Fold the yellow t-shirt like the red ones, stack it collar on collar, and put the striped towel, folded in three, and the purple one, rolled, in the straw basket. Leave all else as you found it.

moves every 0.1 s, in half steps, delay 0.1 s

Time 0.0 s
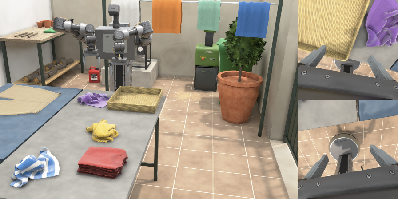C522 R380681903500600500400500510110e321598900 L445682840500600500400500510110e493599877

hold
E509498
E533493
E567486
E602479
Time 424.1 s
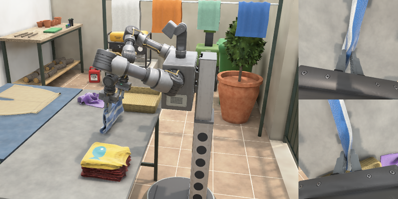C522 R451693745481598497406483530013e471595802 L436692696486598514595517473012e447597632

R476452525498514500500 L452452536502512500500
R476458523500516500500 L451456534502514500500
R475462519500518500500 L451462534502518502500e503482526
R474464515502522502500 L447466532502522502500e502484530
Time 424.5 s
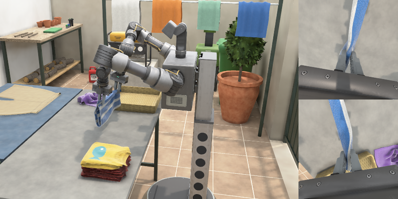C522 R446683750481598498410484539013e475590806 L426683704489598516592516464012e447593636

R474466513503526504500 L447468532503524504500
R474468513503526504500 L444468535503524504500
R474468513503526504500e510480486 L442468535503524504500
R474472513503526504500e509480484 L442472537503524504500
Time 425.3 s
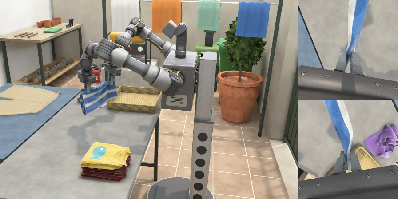C522 R435671755479597508430479568013e478583800 L402671719493597523573521435012e446591655

R481486506503520504500e507482474 L449488530503518504500
R487492505500514502500e503490483 L463492521503514504500
R490494502500510502500e500496492 L476494515
Re499500496 L491498506500504502500
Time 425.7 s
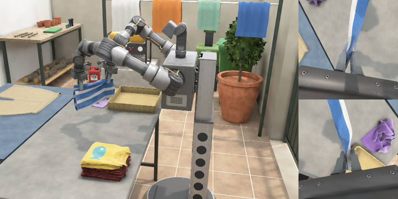C522 R431668756478597512439477576013e479581796 L393669724494597525564523427012e446593665

hold
hold
hold
hold
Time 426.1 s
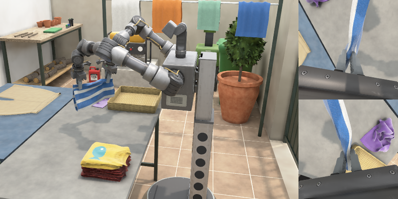C522 R431668756478597513440476577013e479581796 L392668725493597525563524426012e446593665

hold
hold
hold
hold
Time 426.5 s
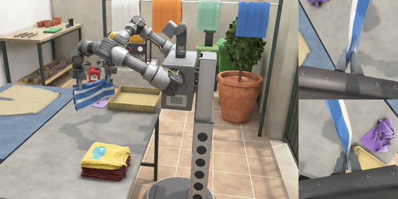C522 R431668757478597513440476577013e479581796 L392668725493597525563524426012e446593665

hold
hold
hold
B500500498
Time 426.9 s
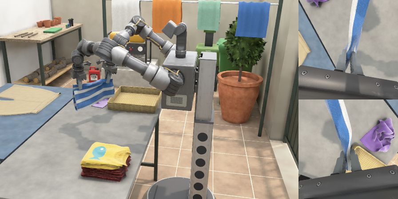C522 R431668756478597513440476577013e479581796 L392668725493597525563524426012e446593665

B500500491
B500500480
R501500504500502500500 L501500504 B500500468
B500500458
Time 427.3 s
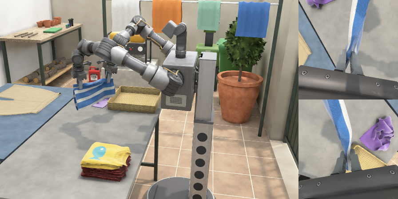C522 R432668761479597514443476579013e483581800 L392668730494596526560524424012e444593671

L501498506 B500500448
R503498503 B500500440
L501498502 B500500433
B500500427
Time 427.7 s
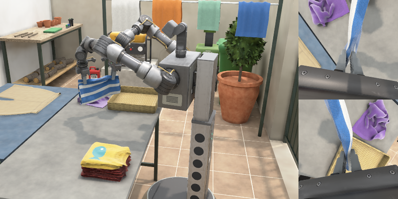C522 R441668781481597517456476587013e498581812 L397668757498597526548523415012e438593691

B500500421
L501500502 B500500419
B500500417
R503500501 B500500418
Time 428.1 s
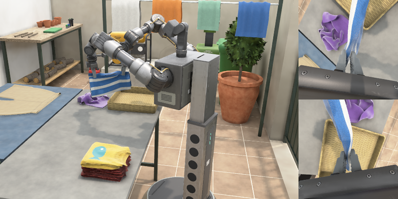C522 R459668806485597521477477594013e522581823 L411669793504597525527523407012e436593720

B500500418
B500500422
B500500428
B500500433
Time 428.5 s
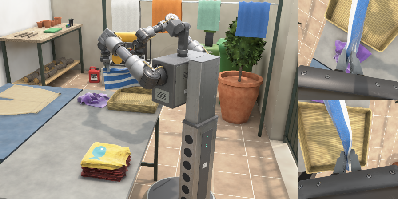C522 R483668827490597523499477597012e547581829 L432668825510597524505523403012e440593748

B500500440
R498498499 L500498497 B500500450
B500500460
R497498498 L498498496 B500500471
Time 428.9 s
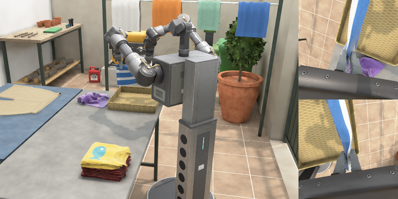C522 R502668838494597524515477596012e565581830 L452668845514597522489523403011e446593766

B500500483
R496500495 L495500497
hold
hold
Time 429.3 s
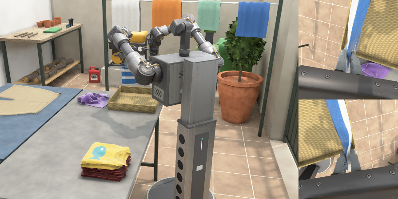C522 R507668840495597525520477595012e568581829 L458668849515597521485523404011e448593769

hold
R502498501
hold
hold
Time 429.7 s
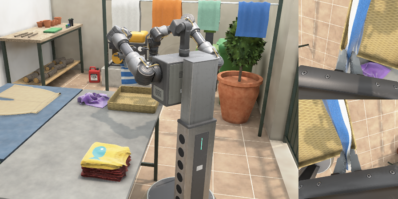C522 R507668840496597525519476595012e568581829 L457668849515597521485524404011e447593769

hold
hold
hold
hold
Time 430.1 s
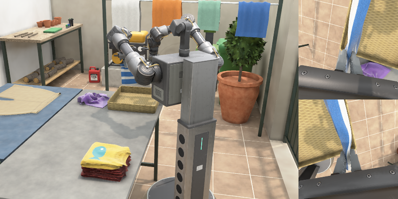C522 R507668840496597525519476595012e568581829 L457668849515597521485524404011e447593769

hold
hold
hold
hold
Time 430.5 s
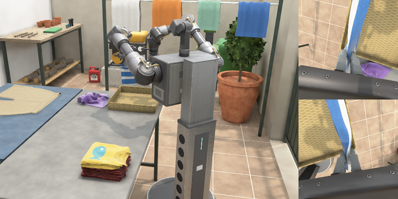C522 R507668840496597525519476595012e568581829 L457668849515597521485524404011e447593769

hold
hold
hold
hold
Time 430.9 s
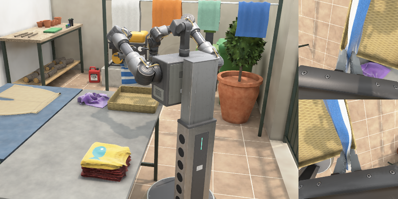C522 R507668840496597525519476595012e568581829 L457668849515597521485524404011e447593769

hold
R501502503 L501502503
R501508505 L501504505
R503516511 L503510511
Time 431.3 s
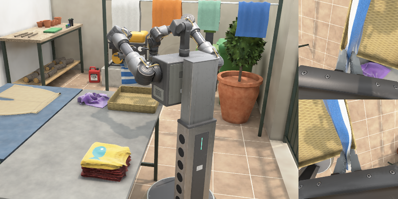C522 R507669840496597525519476595012e568581830 L457669849515597521485524404011e448594769

R505524515502500501500 L505514515503500499500
R507530520 L506520517
R507534520504500500500 L505522519503498499500
R505536519 L505524519503498499500
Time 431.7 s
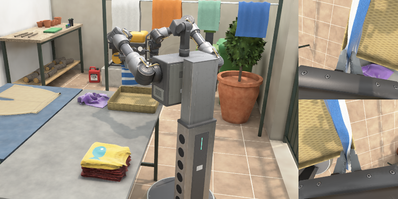C522 R508674843495597526519476595012e568585833 L458672852515596523485525404011e449597772

R504536516503502502500 L504526516
R503536515 L503526515504500500500
R504538514504500500500 L504528514
R503540511 L503528511502498501500
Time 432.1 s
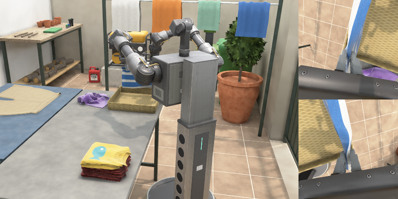C522 R509682847495596528520474594012e567590836 L459678856515596525486527405011e449601774

R501540510e491522508 L501530510502498501500
R501542510e491522508 L502534508503500499500
R502542508502502501500 L502536508503500499500
R501542505 L501536505
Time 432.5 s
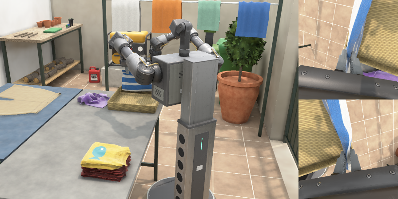C522 R509691849495596529519472594012e565595838 L460684858515595526486528405011e449606776

R501538503503500499500 L501536503503500499500
R501534498504500500500 L501534498
R500528493505502499500 L499532490504500500500
R498526483505502499500 L496530479505498499500
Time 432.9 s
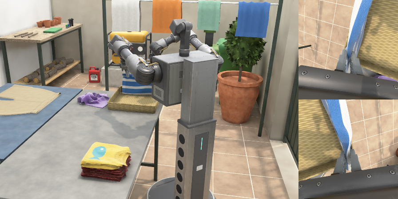C522 R509698849495595531520470593012e562600839 L460692858515595527486530405011e446610776

R495524476505500499500 L493530468505498499500
R494522474507500500500 L493530464505500499500
R496522475507502500500 L495528465505500499500
R498520476505502499500 L496526467505500499500
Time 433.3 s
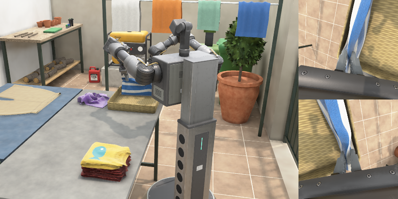C522 R508703845496594535520466592012e557603837 L459698852515594532487534407011e437613770

R496520475505500499500 L496526467505500499500
R494518474505500499500 L494524466e469506473
R495518472505500499500 L493522464504498498500e471504474
R497516473505502499500 L493522464505498499500
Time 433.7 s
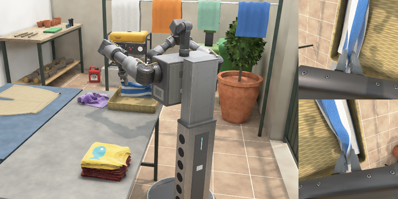C522 R507708839497592538520463591012e551606834 L458704845516592535488537408011e430615764

R497516473505502499500e471506479 L493522464
R495518472505500499500e469508478 L495524465504500500500
R495520472505500499500e469512478 L496524467505500499500
R495520472504500500500 L494524466505500499500
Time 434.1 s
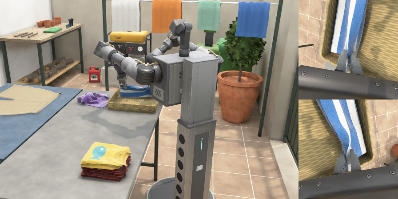C522 R506711834498591541520460589012e545608829 L456709838516591538488540409011e424617759

R497522473504500500500 L494528466
R496520475505500499500 L496528470503500499500
R496522475505502499500 L495528472504500500500
R494524474505502499500 L494530471505498499500
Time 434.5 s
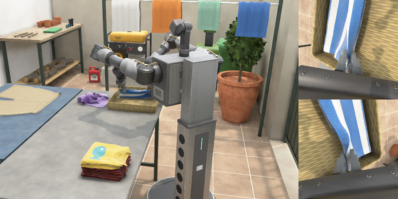C522 R505716828498590544520457588012e539613825 L455714831517590541489543410011e419621754

R496524475504500500500 L494530471
R497522477504500500500 L494528474503500499500
R498520480 L498524480
R498514487503500499500 L499518486503500499500e485528482
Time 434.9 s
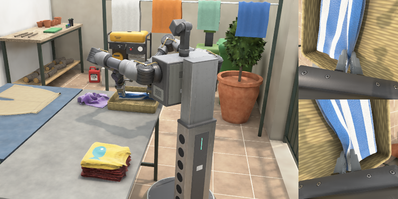C522 R505721823499588547520454587012e534617821 L454720826517588543489545412011e415626750

R500508493 L501510491e489524487
L499506495e493514492
Le498508499
hold
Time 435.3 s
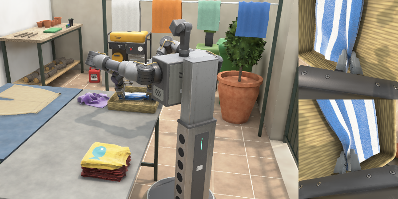C522 R504722822499588548520454586012e533618820 L454722824518588544490546412011e414629748

hold
R500500496497500501500 L499498497496500502510
R498496492493500500511 L499496495494500503512
R499494490490500501500 L500494493492500502500
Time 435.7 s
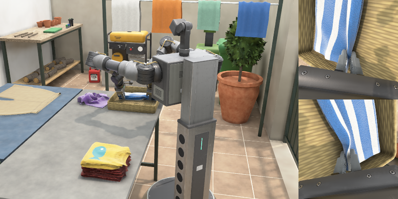C522 R504722821498589546520455587012e534618821 L454722824517589543489545411011e414628748

R501496491490500501522 L501494491490500501516
R499496490492500502500 L500494493489502503500
R499496490492500502500 L500496493492502502500
L500498496
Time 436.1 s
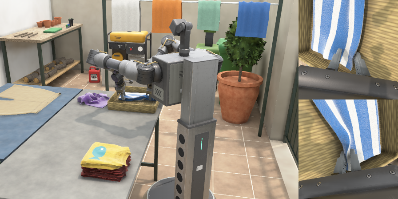C522 R504721819497591540520461590013e536617824 L453721822516592537488539409034e416626750

R501498498497500501500 L501500498497500501500
hold
R498498499500500500503 L500498500500500500503
R500496496497500501500 L499494497497500501500
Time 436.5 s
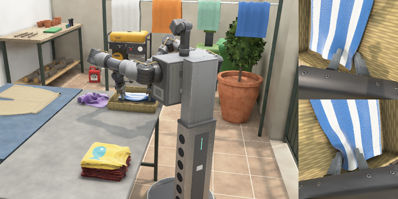C522 R504721819497592539520463591037e537617824 L454721822515592535488537408034e416625751

R499490490495498501508 L498490492495500501510
R497480482489498503500 L498480487489502503500
R497472477485498503505 L498470483485502503506
R498462483483494502500e531466518 L498460480483498502500
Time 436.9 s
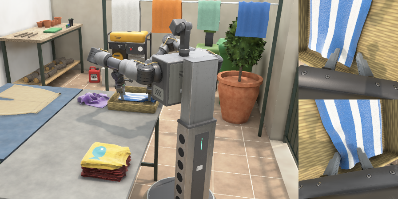C522 R503718816495594533520468593050e540614827 L453718820515594530486532406050e417621752

R497458489483490502500 L497456477483494502500e514454504
R496452495485486503500 L497454477486490501500
R495452501489484503500 L495454481489486498500
R493454508492482502500 L490456481492484498500
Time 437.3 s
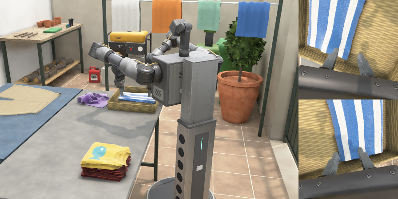C522 R503709814492597522513479597050e548606831 L452709816513597520491521403050e419613751

R491454511493482500500 L488454481492482498500
R489454515493482500500 L487452483492482498500
R490452522492482502500 L488452484492484498500
R486450531492482502500 L486450488492484498500
